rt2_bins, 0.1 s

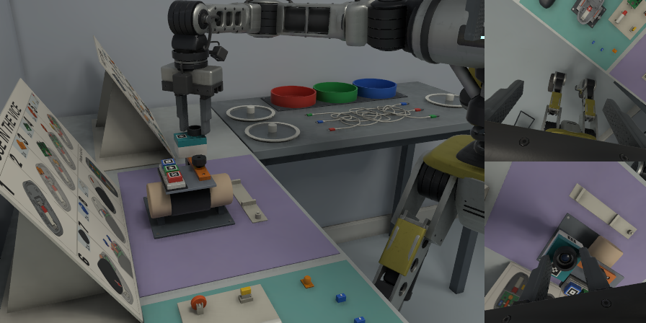R 396 -428 157, -1 0 -100, -40 92 0, 39. L 382 130 391, 0 0 -100, 0 -100 0, 110. Base. Camera 888 267 454, -61 -68 -41, -74 67 -1

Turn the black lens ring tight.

0 128 128 128 128 128 172 165 128 128 128 128 128 128 0 128 128 128
